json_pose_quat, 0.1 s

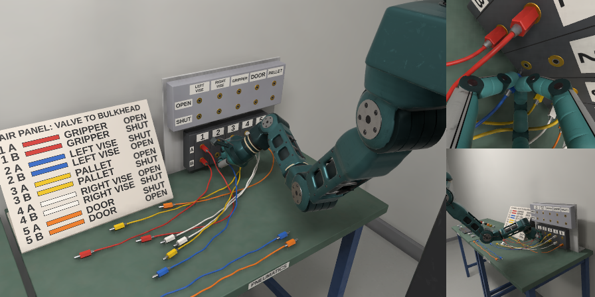R 683 -59 61, 79 0 -61, 30 -87 39, 0, tips 0 -11 150, 0 0 145, -11 6 150. Base. Camera -265 531 739, 74 -45 -50, -50 -86 5
{"arm": {"position": [0.683, -0.059, 0.061], "rotation": [0.113, 0.866, 0.231, 0.428], "gripper": 0.000, "thumb": [0.000, -0.011, 0.150], "index": [0.000, 0.000, 0.145], "middle": [-0.011, 0.006, 0.150]}, "base": [0.000, 0.000, 0.000]}

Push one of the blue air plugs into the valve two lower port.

{"arm": {"position": [0.683, -0.061, 0.061], "rotation": [0.114, 0.867, 0.231, 0.428], "thumb": [0.000, 0.003, 0.142], "index": [-0.009, -0.005, 0.138], "middle": [0.008, -0.005, 0.137]}}
